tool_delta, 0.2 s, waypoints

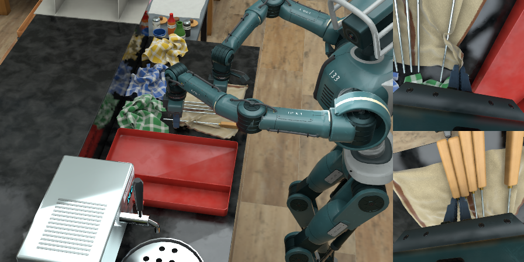R 99 1341 1636, -1 100 0, -13 0 -99, 8. L -54 1326 1506, -1 100 -1, -9 -1 -100, 2. Base. Camera 1359, 1 67 74, 100 -1 0

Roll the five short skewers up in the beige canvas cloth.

R506500500500500500501 L500500500500500500501
